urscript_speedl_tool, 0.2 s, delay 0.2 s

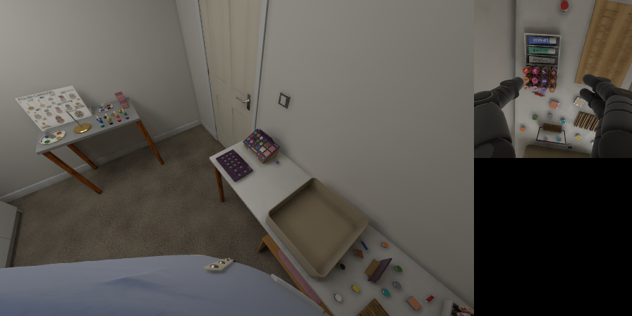R 896 760 -160, 9 100 -2, -76 5 -65, 110, tips 0 -67 177, 15 65 178, -15 65 178. Base. Camera 965, -1 76 65, 100 1 0

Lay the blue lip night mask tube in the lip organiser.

halt
